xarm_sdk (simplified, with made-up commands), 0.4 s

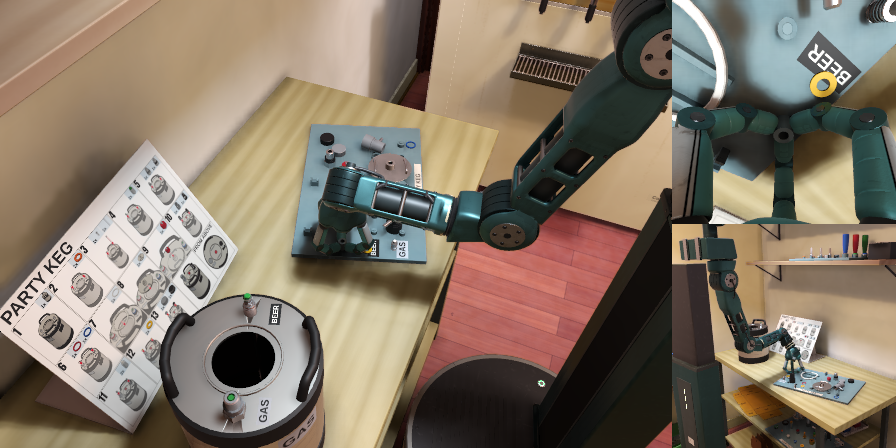R 461 -85 812, -1 0 -100, -25 97 0, 12, tips 0 -15 136, 13 7 136, -11 6 136. Base. Camera 321 665 1705, 14 -67 -73, -98 -20 0
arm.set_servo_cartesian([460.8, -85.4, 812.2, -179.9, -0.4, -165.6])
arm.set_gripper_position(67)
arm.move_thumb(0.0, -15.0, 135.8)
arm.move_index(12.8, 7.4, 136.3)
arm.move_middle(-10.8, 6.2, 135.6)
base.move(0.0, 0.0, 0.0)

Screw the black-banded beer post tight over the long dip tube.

arm.set_servo_cartesian([457.3, -58.0, 812.1, -179.9, -0.5, -165.2])
arm.set_gripper_position(0)
arm.move_thumb(0.0, -5.0, 127.7)
arm.move_index(-2.7, -0.1, 123.7)
arm.move_middle(1.2, 0.2, 126.6)
base.move(-0.1, 0.0, 0.0)
